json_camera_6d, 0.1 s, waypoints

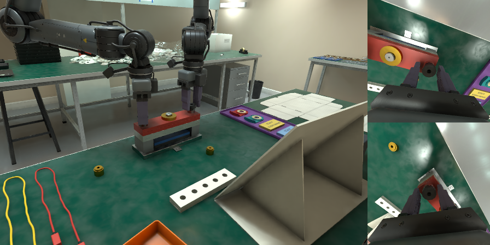R -124 -17 682, -4 91 42, -21 -42 88, 44. L 27 -62 792, -3 91 41, 71 -28 65, 44. Base. Camera 1179, 3 -91 -42
{"right": {"position": [-0.124, -0.017, 0.682], "rotation": [-0.978, 0.055, -0.203, -0.208, -0.418, 0.885], "gripper": 0.044}, "left": {"position": [0.027, -0.062, 0.792], "rotation": [-0.708, -0.311, 0.634, 0.706, -0.275, 0.653], "gripper": 0.044}, "base": [0.000, 0.000, 0.000]}

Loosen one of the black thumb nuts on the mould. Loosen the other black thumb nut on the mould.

{"right": {"position": [-0.124, -0.017, 0.682], "rotation": [-0.965, -0.139, 0.221, 0.259, -0.391, 0.884], "gripper": 0.044}, "left": {"position": [0.027, -0.063, 0.792], "rotation": [-0.310, -0.401, 0.862, 0.950, -0.102, 0.295], "gripper": 0.044}, "base": [0.000, 0.000, 0.000]}
